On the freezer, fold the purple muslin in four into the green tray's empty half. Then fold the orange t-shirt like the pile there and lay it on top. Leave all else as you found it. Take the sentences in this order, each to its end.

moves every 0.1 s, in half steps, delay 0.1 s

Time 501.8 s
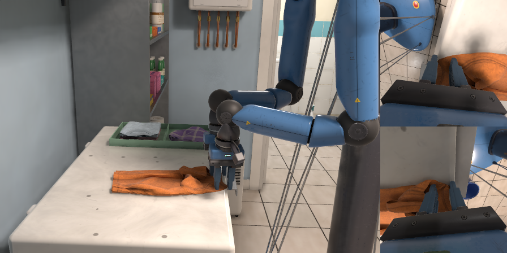C517 R524626534500599490600501508023e589568587 L527626510498599512400499491022e602566474

L500504500501500498497
R502504501501500498497
R503506500501500498490 L503504500501500498493
hold
R502504501
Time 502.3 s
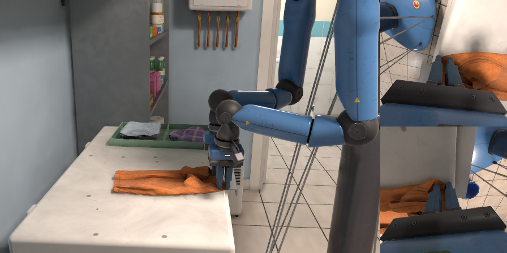C517 R524626533500599489600501508013e589568587 L527626510498599512400500491011e602566474

L500506500
R502504501500500500494 L500506500498500499494
R502504501500500500494 L503504500498500499494
hold
L503506500501500498500
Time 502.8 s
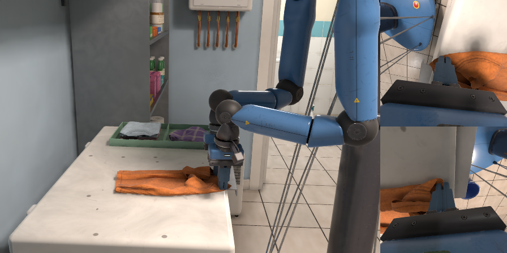C517 R525626534500599489600501509004e589568587 L527626510498599511400499491001e602566474

hold
R500506500
hold
L500504500
R502504501
hold
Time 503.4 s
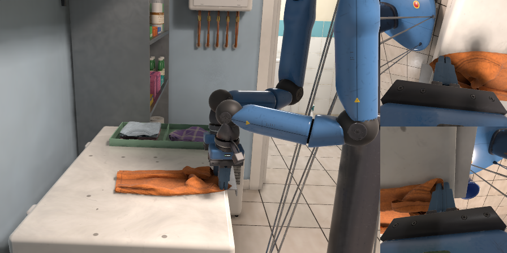C517 R525626534500599489600501509004e589568587 L527626510498599512400500491001e602566474

hold
L503506500
R500506500
L501504498
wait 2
R500504500
L502506501
hold
L501504498
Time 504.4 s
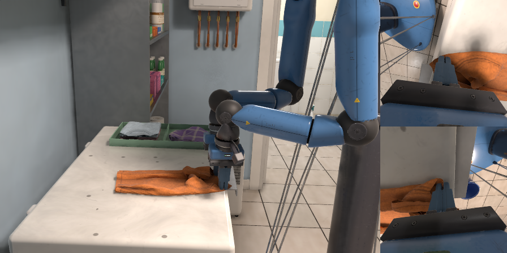C517 R525626534500599489600501508004e589568587 L527626510498599512400499491001e602566474

hold
R500506500
hold
L500506500
R500504500
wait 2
L503504500
hold
R500506500
L500506500
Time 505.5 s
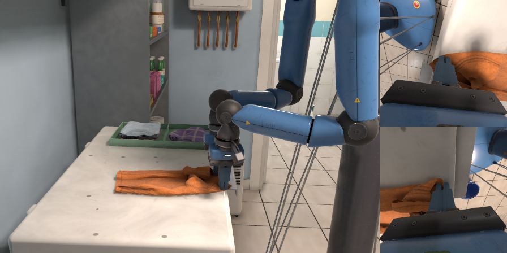C517 R525626534500599489600501508004e589568587 L527626510498599512400499491001e602566474

R502504501
hold
hold
R500506500 L501504498
hold
hold
R500504500 L500506500
hold
hold
R500506500 L500504500
hold
hold
R500504500
L500506500
hold
R500506500 L501504498
hold
hold
R500504500 L500506500
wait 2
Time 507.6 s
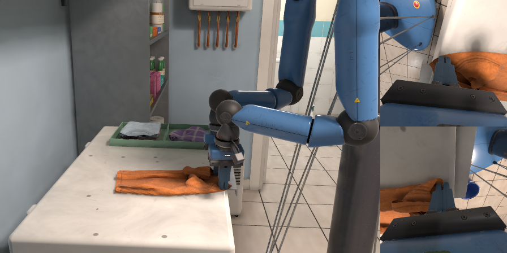C517 R525626534500599489600501508004e589568587 L527626510499599512400500491001e602566474

R500506500
L500504500
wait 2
L493504499
L483504498
L477504499
L476504497
L476504497
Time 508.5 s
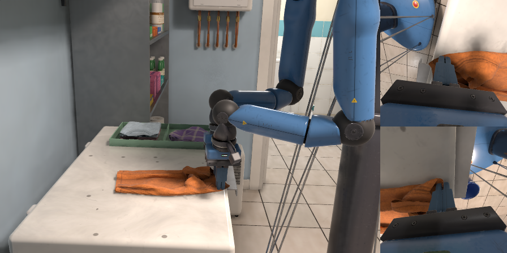C517 R525626534500599489600501508004e589568587 L523626510499599512400500491001e599567476

L477504499
L476504500
L477504499
L486504498
L493504499
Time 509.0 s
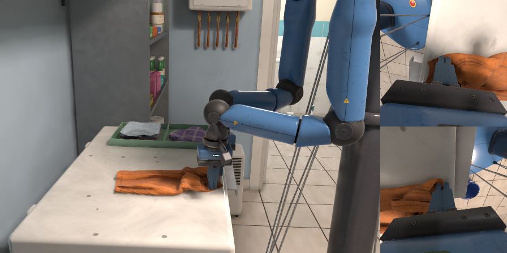C517 R525626534500599489600501508004e589568587 L518626510499599512400500491001e595567478

hold
hold
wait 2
L501496498499500504535
L501488498499500510500
L503482500501500511500
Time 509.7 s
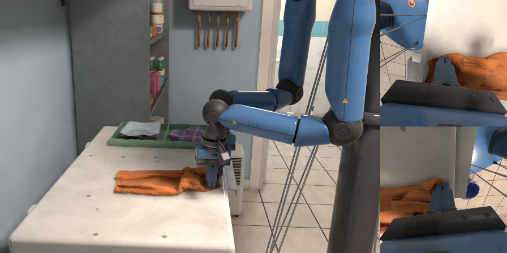C517 R525626534500599489600501508004e589568587 L518625509497599511400498491001e596567477

L506482500499500510500
L508488499499500507500
L511496499
L513500501
L510500501
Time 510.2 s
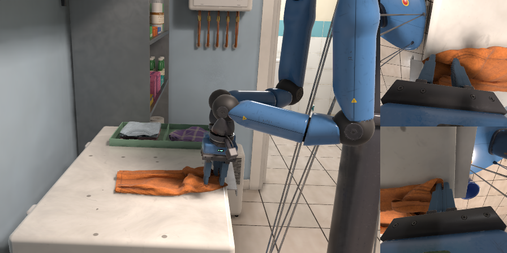C517 R525626533500599489600501508004e589568587 L520622509490599511401491491036e601566475

L507502501
L503502500
hold
hold
hold
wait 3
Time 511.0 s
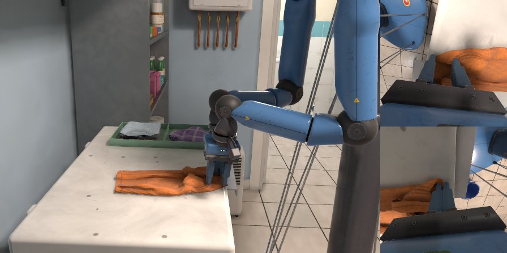C517 R525626533500599489600501508004e589568587 L521622509490599511401491491036e602566475

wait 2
L500500500
L507500501499500507500
L517500502498500514500
L520498501498500517500
L517500502498500517500
L510506501501500511500
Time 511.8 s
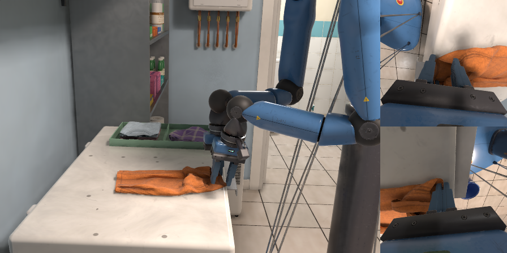C517 R525626533500599489600501508004e589568587 L525622510479597510403479491036e610564469

L503514500
L498518499
L499516502
L499508502
hold
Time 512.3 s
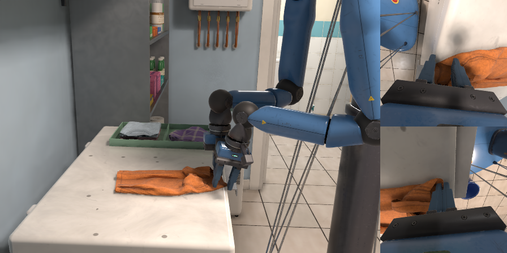C517 R525626533500599489600501508004e589568587 L526625510477597511403478491036e611564468

hold
hold
L500502500
L498504499
hold
hold
hold
L498504499
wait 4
L498504499499500502492
hold
hold
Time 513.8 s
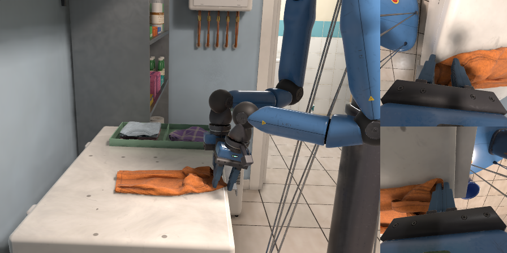C517 R525626533500599489600501508004e589568587 L526625510477597510403478491036e611564468

hold
L496504499
hold
L496504499500500500492
hold
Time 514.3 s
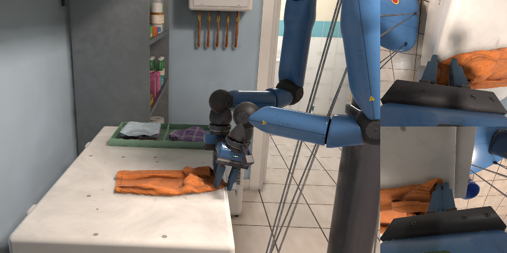C517 R525626533500599489600501508004e589568587 L526626510477597510403478491021e611564468

hold
hold
L494504500500500503490
hold
hold
L494502500
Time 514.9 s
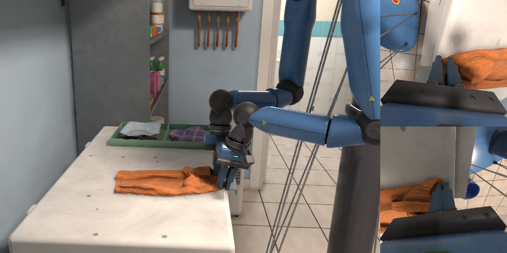C517 R525626533500599489600501508004e589568587 L526626510477597510403478491012e611564468

L494502500500502500494
L494504500500502500494
L497502500502500501495
L497502500
hold
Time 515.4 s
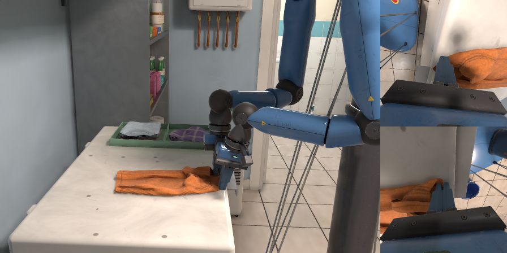C517 R525626533500599489600501508004e589568587 L526626510477597511403478491000e611564469

L498504499
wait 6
R502504501500498497500 L500494497499500502524
L501484496499500504500
L502478494500500506500
R502502501501500498500 L504476493502500507540
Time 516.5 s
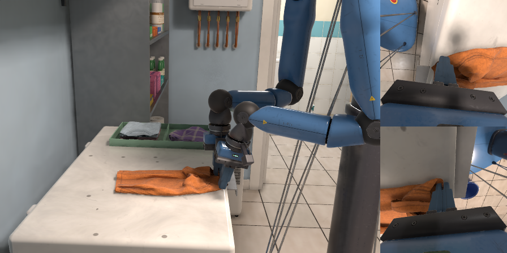C517 R525626534501599489600500509004e589568587 L526624509475596510403476491011e613563467

R503498500 L509478492502502510528
R504494498499500502500 L518482492504502514500
R504490498497500503500 L521484491504502517500
R506488500499500504500 L522484490504502517500
R506488500498500506500 L522484490506502518500
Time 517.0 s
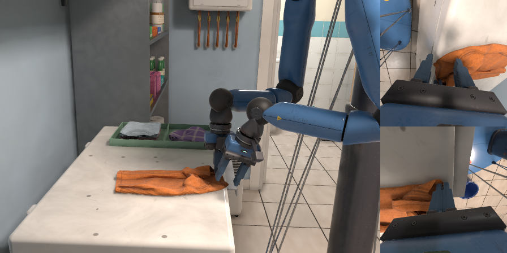C517 R525624533500599489600502509003e590568588 L530618507464592514407465492046e623558461

R506488500 L521484491504502517500
R510488498497500503500 L518490494502502515500
R514488496499500504500 L515496498502502513500
R514488496498500506500 L517502499502502510500
R514488496 L518502500501502508500
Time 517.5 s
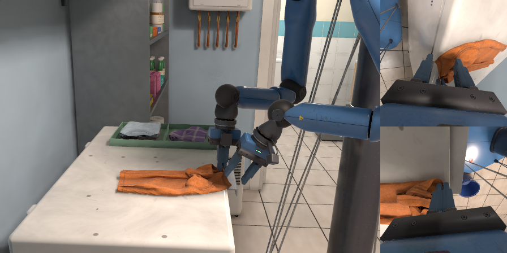C517 R528621533495599487599506509003e594568591 L535616505452586517412452492046e630551452

R515488495497498503500 L518500500501502508500
R514490496499498504500 L516500500503502508500
R510494498 L508500499
hold
hold
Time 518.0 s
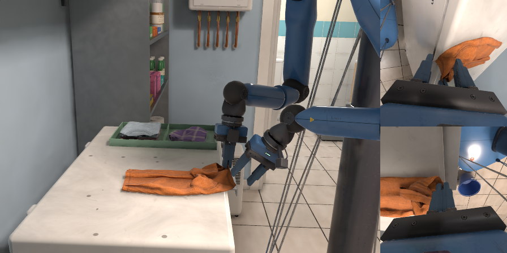C517 R531618532492599486599509510003e596567593 L538616505447582519415447492046e631548446

hold
hold
L499506504501500511500
L498512509502502523500
L498516509502504525500
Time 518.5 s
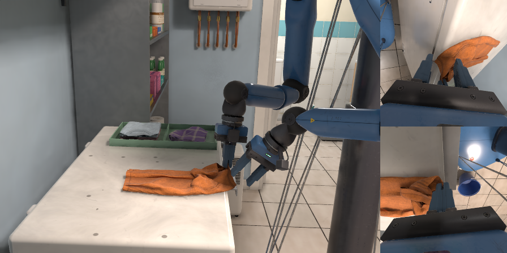C517 R531618532492599486599509510003e596567593 L538617506440578520420441493046e626547439

L498516509502504525500
L496514510502504525500
L495512512503504524500
L489512509
L482514508502500504500
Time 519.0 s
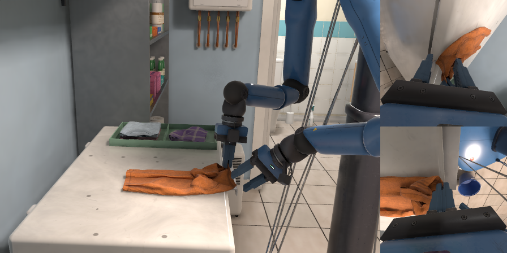C517 R531618532492599486599509510003e596567593 L537621508427564524433426494046e610548429

L481516507
L481516507
L480512504
L483508504
L485508502
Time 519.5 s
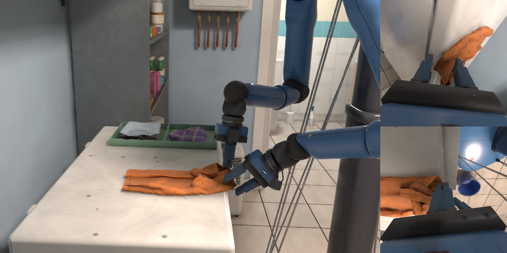C517 R531618532492599486599509510003e596567593 L532625510426563524434425494046e617551438

L485508502
hold
L499500502
hold
hold
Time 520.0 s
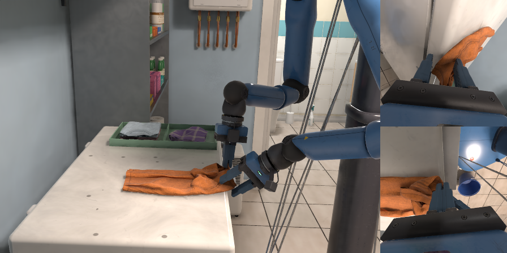C517 R531618532492599486599509510003e596567593 L529626511427563524434426494046e619553442

L500500500500500500486
hold
hold
hold
L501500498500500500490
L501500498500500500490
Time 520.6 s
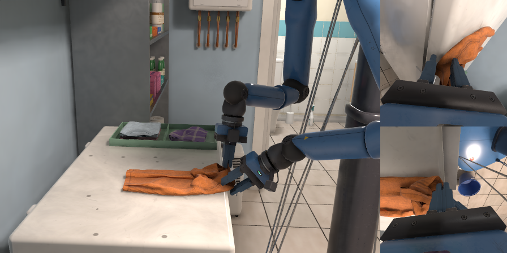C517 R531618532492599486599509510003e596567593 L529626511427563524434426494022e619553442

L500500500500500500497
hold
hold
L500500500500500500508
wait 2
L500498500500500500490
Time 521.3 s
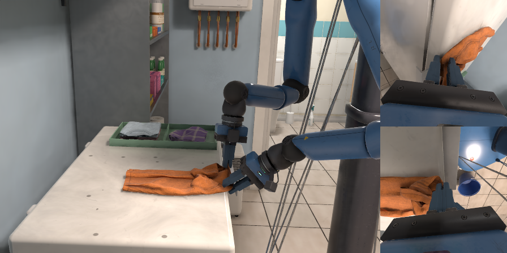C517 R531618532492599486599509510003e596567593 L529626511427563524434426494020e619553442

L500498500500500500490
L500500500500500500490
hold
L497498500499500502494
L497498500499500502494
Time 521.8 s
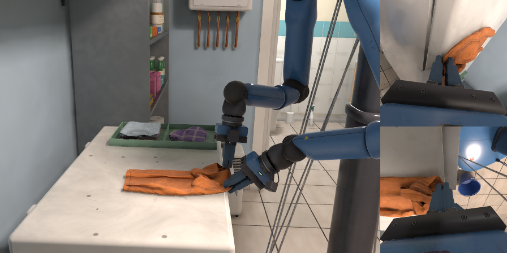C517 R531618532492599486599509510003e596567593 L530626511427564524433426494009e619552442

hold
R497500500 L494502500
hold
hold
hold
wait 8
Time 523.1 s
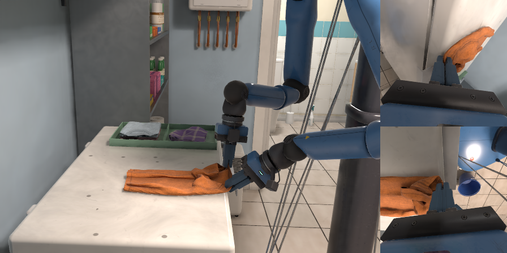C517 R531618532492599486599509510003e596567593 L530626511427564524434426494006e619552441

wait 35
R497498500499502502500 L493494499498500496500
R497496500499504502500 L493486499498500490500
R499496502499506502500 L494480500499500489500
R499494502 L497478500498500487500
R490482499500502503500 L489470498496498480500
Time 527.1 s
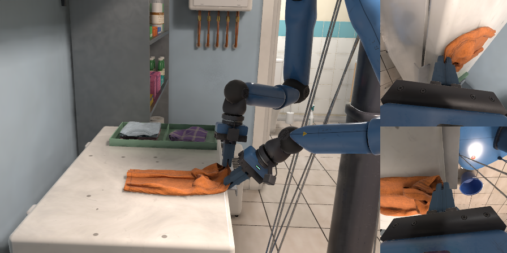C517 R531617532491598485599510506003e596567593 L529622510432570523427431495004e623552445

R480468499502502504500 L480460499495496475500
R474460499503502505500 L476456500497496470500
R474462499502500504500 L476460500495496472500
R483478498 L483474501497498482500
hold
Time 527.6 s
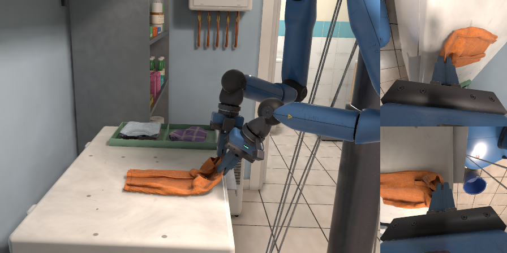C517 R525609532487598486599514506003e593568590 L524612510449584518414449495004e622558459

R500500500502500501500 L500500500498500499500
L501500498
hold
hold
hold
